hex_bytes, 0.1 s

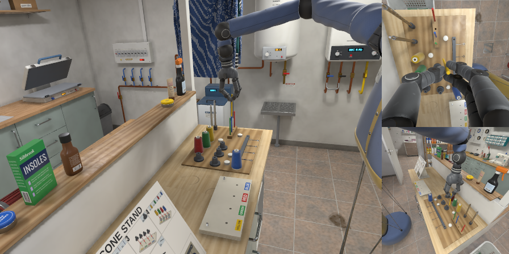R 192 447 1426, 10 99 3, 88 -8 -46, 0, tips 0 -10 176, 15 11 178, -15 6 176. Base. Camera 1600, -3 39 92, 100 7 0

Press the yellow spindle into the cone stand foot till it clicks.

6AE8718277FB802845FF6800800800800800800800800800800800800
